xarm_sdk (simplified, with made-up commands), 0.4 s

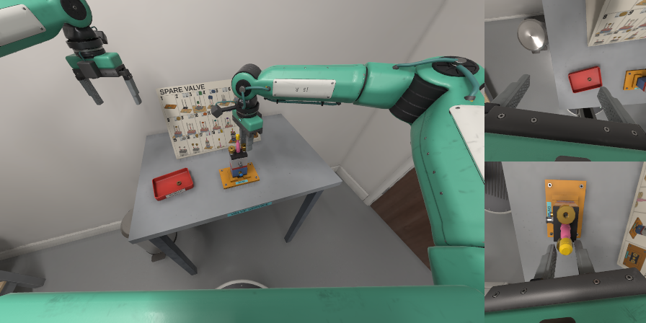R 573 -20 164, 0 0 -100, 88 47 0, 29. L 625 378 302, 0 0 -100, 0 -100 0, 110. Camera 136 0 531, 69 -1 -72, -1 -100 0
right.set_servo_cartesian([573.1, -19.7, 163.7, 179.8, 0.0, 118.2])
right.set_gripper_position(226)
left.set_servo_cartesian([625.1, 377.9, 301.8, 179.9, 0.1, 0.1])
left.set_gripper_position(850)

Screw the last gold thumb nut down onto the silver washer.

right.set_servo_cartesian([577.0, -15.9, 162.9, 179.6, 0.3, 161.7])
left.set_servo_cartesian([625.2, 377.8, 301.7, 180.0, 0.1, 0.1])
